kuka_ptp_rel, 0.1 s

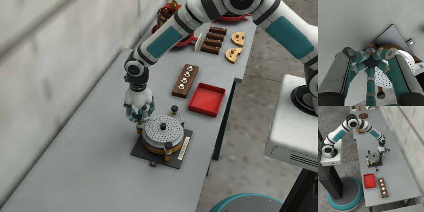R joints -10 46 94 0 40 -167, 626 97 120, 0 0 -100, -100 6 0, 24, tips 0 -19 145, 18 -6 145, 12 16 146, -12 16 146, -19 -6 145. Torso joints 833. Base. Camera 230 870 1010, 27 -67 -69, -92 -39 2

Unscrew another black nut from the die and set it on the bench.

PTP_REL {A1 -0.06, A2 -1.10, A3 0.17, A4 -0.01, A5 0.94, A6 2.37}
GRIP(8.6)
